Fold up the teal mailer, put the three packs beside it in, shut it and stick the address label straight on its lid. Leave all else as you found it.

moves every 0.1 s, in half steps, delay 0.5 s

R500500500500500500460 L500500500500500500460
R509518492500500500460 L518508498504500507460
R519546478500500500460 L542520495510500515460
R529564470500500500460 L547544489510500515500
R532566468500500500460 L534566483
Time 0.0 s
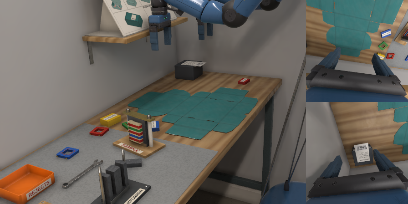C521 R562598719500600500448500414094e628552676 L504585619500600500449500414094e570551581

R530566469500500500460 L522582482501502502460
R527568471500500500460 L514588482500502500460
R527570471500500500468 L514590482500502500460
R527570471 L516588485500502500463
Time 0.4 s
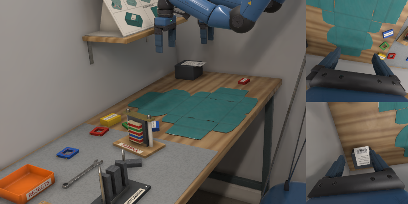C521 R564605716500600500448500414068e630554674 L509589618493600504448500414087e576556578

R529568470 L524586490498500497500
R530564469 L528584496496498493500
R523548476 L534584502494498490500
R509522492 L534580505494498490500
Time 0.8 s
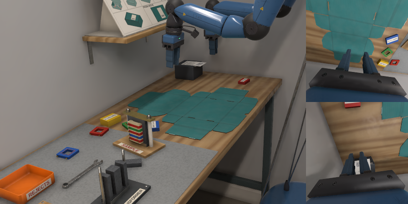C521 R571620709500600500448500414011e638559668 L514607614492599505448500415029e586562572

R500504500 L525558506495498492500
L511526503
hold
hold
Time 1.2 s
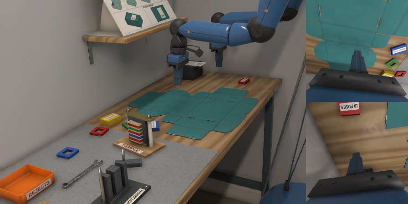C521 R577635702501600500448500414000e644563664 L519626612495600503448500415000e591564570

hold
hold
B500501500
B499507500
